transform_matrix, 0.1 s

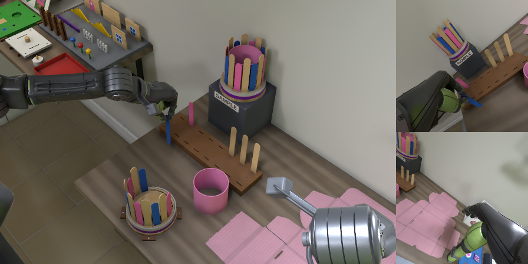R 453 -319 399, 0 0 -100, 100 0 0, 96, tips 15 -12 123, 21 106 124, 4 106 125, -13 107 122, -28 104 102. L 612 276 154, 11 1 -99, -99 5 -11, 0, tips 15 -40 124, 17 -53 125, 6 -44 64, -10 -41 57, -22 -41 52. Base. Camera 72 -393 1015, 48 49 -73, 71 -70 0
right matrix: 0.000 1.000 -0.003 0.453 1.000 0.000 0.002 -0.319 0.002 -0.003 -1.000 0.399; gripper: 0.096; thumb: 0.015 -0.012 0.123; index: 0.021 0.106 0.124; middle: 0.004 0.106 0.125; ring: -0.013 0.107 0.122; little: -0.028 0.104 0.102
left matrix: -0.052 -0.993 0.106 0.612 -0.999 0.053 0.008 0.276 -0.013 -0.105 -0.994 0.154; gripper: 0.000; thumb: 0.015 -0.040 0.124; index: 0.017 -0.053 0.125; middle: 0.006 -0.044 0.064; ring: -0.010 -0.041 0.057; little: -0.022 -0.041 0.052
base: 0.000 0.000 0.000

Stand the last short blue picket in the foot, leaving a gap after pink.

left matrix: -0.130 -0.987 0.098 0.563 -0.992 0.130 -0.006 0.232 -0.006 -0.098 -0.995 0.155; gripper: 0.001; thumb: 0.016 -0.048 0.121; index: 0.018 -0.045 0.122; middle: 0.006 -0.045 0.063; ring: -0.011 -0.042 0.056; little: -0.021 -0.042 0.051
